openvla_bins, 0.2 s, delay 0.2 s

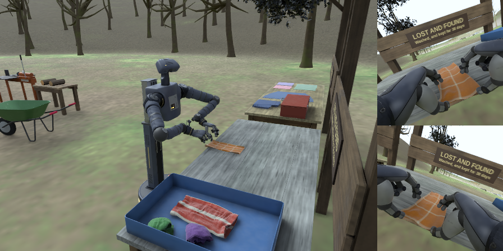R 146 116 1921, 57 72 40, 78 -31 -55, 52, tips 15 13 125, 24 80 125, 7 80 125, -10 40 66, -22 39 60. L 192 88 1999, 22 95 -22, -78 30 55, 52, tips 15 -13 125, 24 -80 126, 6 -80 125, -10 -40 66, -21 -39 59. Base. Camera 1616, -2 -94 -34

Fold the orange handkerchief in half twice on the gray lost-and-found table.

128 140 133 128 128 128 137 128 128 128 128 128 128 128 128 128 128 128 128 128 128 128 128 139 132 128 128 128 138 128 128 128 128 128 128 128 128 128 128 128 128 128 128 128 128 128 128
